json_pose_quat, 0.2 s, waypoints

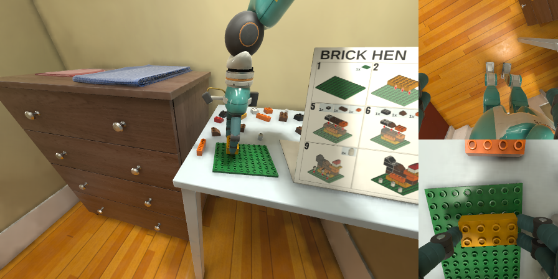R 352 -345 48, 0 0 -100, 61 -79 0, 57, tips 0 -37 145, 12 37 146, -12 37 147. L 348 132 390, 0 0 -100, 0 -100 0, 126, tips 0 75 145, 12 -74 147, -12 -74 147. Base. Head -46 32. Camera 170 -64 257, 59 -61 -53, -72 -70 0
{"right": {"position": [0.352, -0.345, 0.048], "rotation": [0.000, 0.947, 0.320, 0.001], "gripper": 0.057, "thumb": [0.000, -0.037, 0.145], "index": [0.012, 0.037, 0.146], "middle": [-0.012, 0.037, 0.147]}, "left": {"position": [0.348, 0.132, 0.390], "rotation": [0.001, -1.000, 0.000, 0.000], "gripper": 0.126, "thumb": [0.000, 0.075, 0.145], "index": [0.012, -0.074, 0.147], "middle": [-0.012, -0.074, 0.147]}, "base": [0.000, 0.000, 0.000], "head": [-0.799, 0.561]}

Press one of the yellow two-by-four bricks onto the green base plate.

{"right": {"rotation": [0.000, 0.948, 0.319, 0.001], "gripper": 0.042, "thumb": [0.000, -0.003, 0.134], "index": [0.012, 0.011, 0.140], "middle": [-0.012, 0.010, 0.140]}, "left": {"rotation": [0.000, -1.000, 0.000, 0.000]}, "base": [0.000, 0.000, -0.001], "head": [-0.797, 0.561]}
